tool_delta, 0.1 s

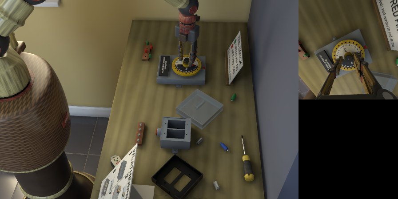R 108 1102 1229, 0 100 0, 86 0 -50, 40. Base. Camera 2055, -4 74 67, 100 5 0

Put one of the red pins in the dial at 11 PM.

R501500491500500500500 B500500500
